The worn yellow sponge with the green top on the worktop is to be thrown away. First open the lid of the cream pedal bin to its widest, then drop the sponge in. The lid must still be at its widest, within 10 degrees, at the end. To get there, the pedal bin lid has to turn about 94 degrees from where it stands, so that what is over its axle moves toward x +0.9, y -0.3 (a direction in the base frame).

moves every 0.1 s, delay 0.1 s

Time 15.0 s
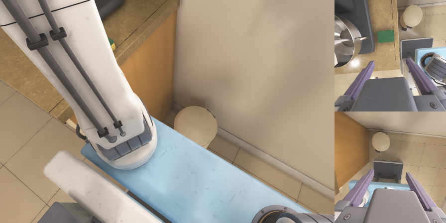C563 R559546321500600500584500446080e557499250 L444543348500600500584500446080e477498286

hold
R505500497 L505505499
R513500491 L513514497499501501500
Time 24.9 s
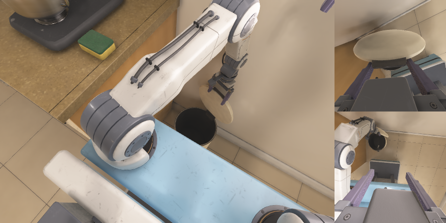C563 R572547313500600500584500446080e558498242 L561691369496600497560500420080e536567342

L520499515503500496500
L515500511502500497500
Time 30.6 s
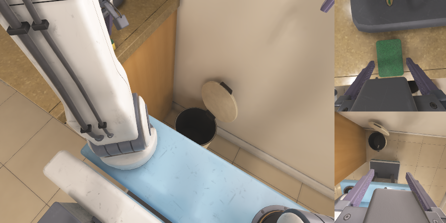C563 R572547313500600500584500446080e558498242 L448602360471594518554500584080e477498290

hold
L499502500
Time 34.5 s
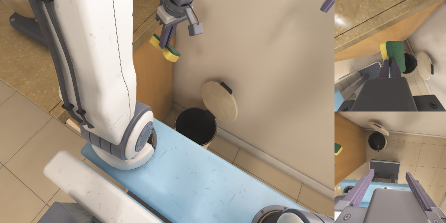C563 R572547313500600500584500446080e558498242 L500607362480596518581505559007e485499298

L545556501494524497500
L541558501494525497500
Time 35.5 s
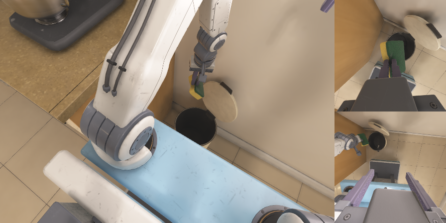C563 R572547313500600500584500446080e558498242 L530659362495600508599505491007e515525333

L516571495495520497500
L514571495496519498500
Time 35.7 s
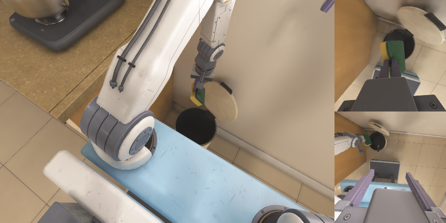C563 R572547313500600500584500446080e558498242 L533670361498600504598503479007e520534339

L512572495497515498500
L511572494497512499500
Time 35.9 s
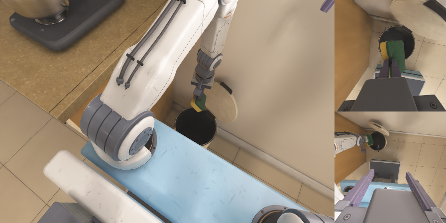C563 R572547313500600500584500446080e558498242 L536685360499600502594501467007e525550345

L509572494498507499500
L508572493
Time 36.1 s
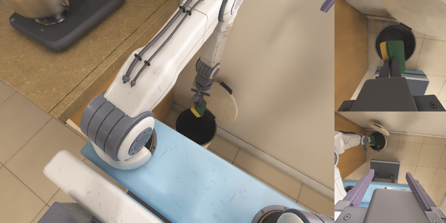C563 R572547313500600500584500446080e558498242 L537698359500600500592500462007e528562347

L506572493
L505572493
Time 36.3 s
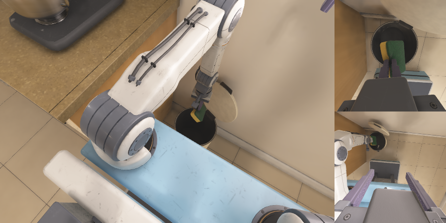C563 R572547313500600500584500446080e558498242 L538707358500600499592500461007e529568348

L503572492
L502571491
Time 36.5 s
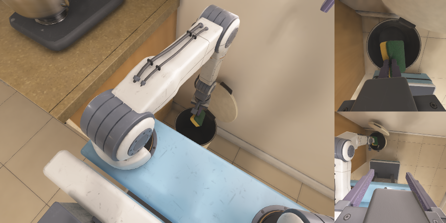C563 R572547313500600500584500446080e558498242 L539719357500600499592500461007e531580348

L501566491
L501560492
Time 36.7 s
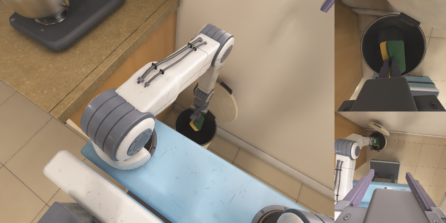C563 R572547313500600500584500446080e558498242 L539733355500600499592500461007e531597346

L500552493
L500546494
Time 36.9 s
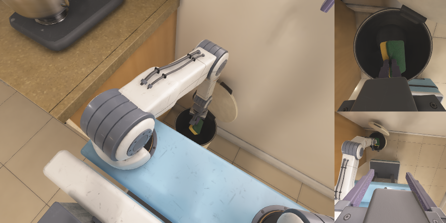C563 R572547313500600500584500446080e558498242 L539743354500600499592500461007e530607343

L499538495
L499530496
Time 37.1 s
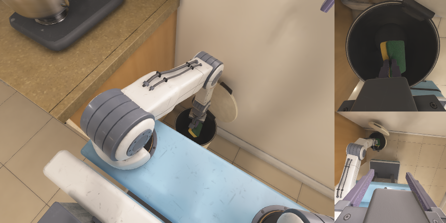C563 R572547313500600500584500446080e558498242 L539750353500600499592500461007e528615341

L500519497
hold
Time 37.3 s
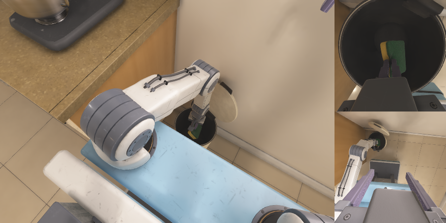C563 R572547313500600500584500446080e558498242 L539753353500600500592500461007e527617340

hold
hold
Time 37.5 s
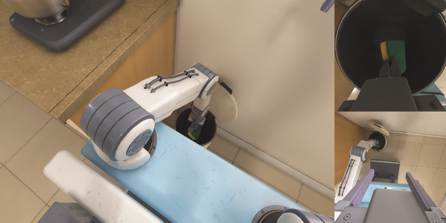C563 R572547313500600500584500446080e558498242 L539755352500600500592500461007e527620339

hold
L499500500500500500540
L500499500500500500540
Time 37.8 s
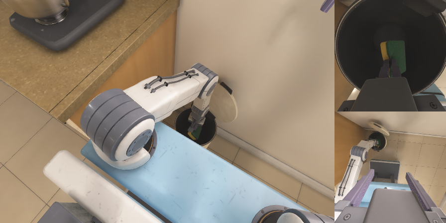C563 R572547313500600500584500446080e558498242 L539755352500600500592500461007e527620339

L500498500500500500540
L500495500500500500534
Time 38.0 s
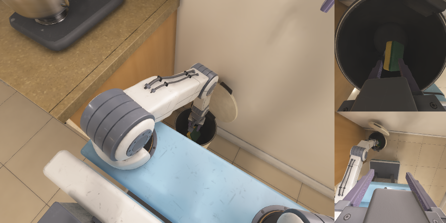C563 R572547313500600500584500446080e558498242 L539755352500600500592500461046e527620339

L500486500
L500476500
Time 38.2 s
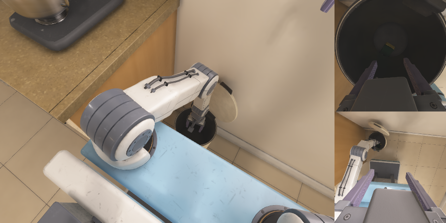C563 R572547313500600500584500446080e558498242 L539754352500600500592500461080e527618339

L499461499
L497450498
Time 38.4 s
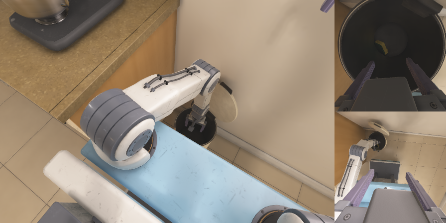C563 R572547313500600500584500446080e558498242 L539749352500600500592500461080e529612341

L495441497
L492438495
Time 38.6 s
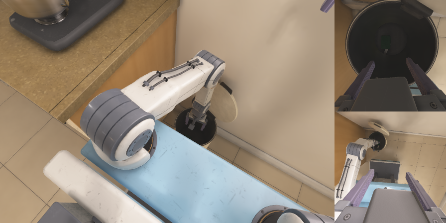C563 R572547313500600500584500446080e558498242 L539741352500600500592500461080e531602344

L490437493
L488439491
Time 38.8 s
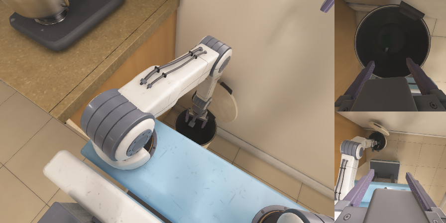C563 R572547313500600500584500446080e558498242 L538733352500600500592500461080e532596345

L488445490
L488453491
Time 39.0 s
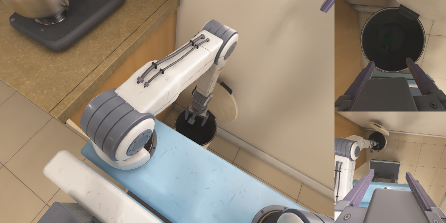C563 R572547313500600500584500446080e558498242 L536723350500600500592500461080e533586346

L490464492
L492474494
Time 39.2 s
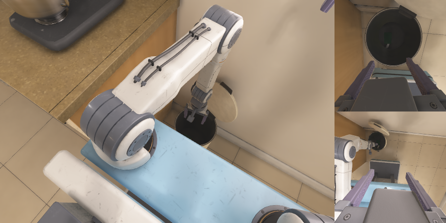C563 R572547313500600500584500446080e558498243 L534712348500600500592500461080e532574347

L496485497
L498493499
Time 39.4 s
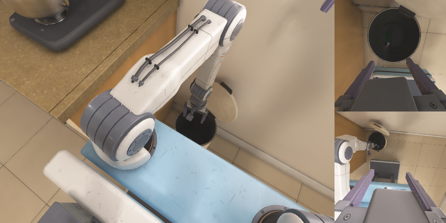C563 R572547313500600500584500446080e558498242 L532708347500600500592500461080e532571347

hold
hold
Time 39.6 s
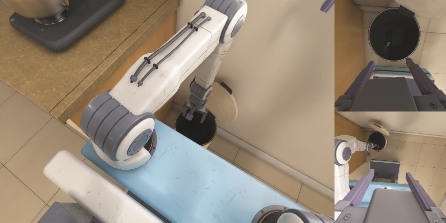C563 R572547313500600500584500446080e558498242 L532707347500600500592500461080e532570347

hold
hold
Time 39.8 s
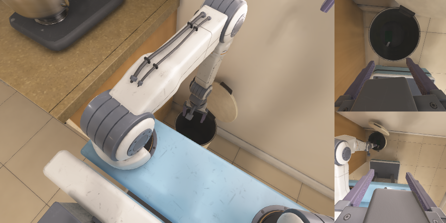C563 R572547313500600500584500446080e558498242 L532707347500600500592500461080e532570347

hold
hold
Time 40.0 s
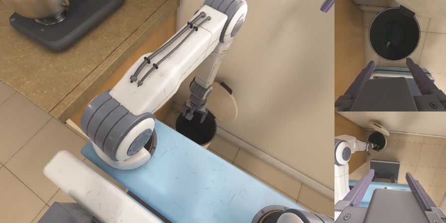C563 R572547313500600500584500446080e558498242 L532707347500600500592500461080e532570347

hold
hold
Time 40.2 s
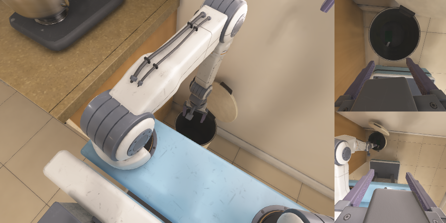C563 R572547313500600500584500446080e558498242 L532707347500600500592500461080e532570347

hold
hold
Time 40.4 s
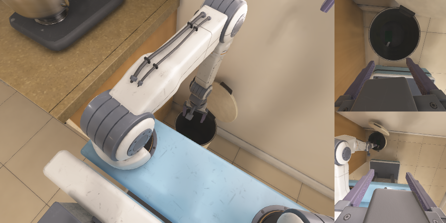C563 R572547313500600500584500446080e558498242 L532707347500600500592500461080e532570347

done
